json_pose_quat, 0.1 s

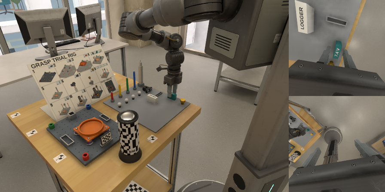R 330 -202 489, 0 0 -100, 0 -100 0, 110. L 392 149 45, 0 0 -100, 49 -87 0, 40. Base. Camera -428 604 601, 80 -28 -53, -34 -94 -1
{"right": {"position": [0.330, -0.202, 0.489], "rotation": [0.001, -1.000, 0.000, -0.001], "gripper": 0.110}, "left": {"position": [0.392, 0.149, 0.045], "rotation": [0.001, -0.968, -0.251, 0.000], "gripper": 0.040}, "base": [0.000, 0.000, 0.000]}

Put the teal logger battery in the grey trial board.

{"right": {"rotation": [0.001, -1.000, 0.000, -0.002]}, "left": {"position": [0.392, 0.149, 0.038]}}
